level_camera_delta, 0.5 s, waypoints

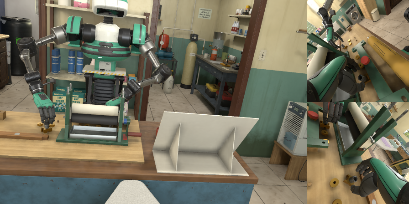R -466 554 1213, -1 100 -1, 79 0 -61, 45, tips 14 17 125, 21 77 125, 4 77 125, -12 77 122, -27 79 109. L -162 552 1320, -1 100 0, 99 1 11, 41, tips 15 -20 124, 21 -75 125, 4 -76 125, -13 -77 121, -27 -80 109. Base. Camera 630, 4 31 95, 99 -12 0

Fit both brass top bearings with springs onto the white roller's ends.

R500541500500500500494t501504499i500499500m500499500r500496500l500496500 L500542498500500500497t500498500i500502500m500501500r500504500l500505500 B500500500
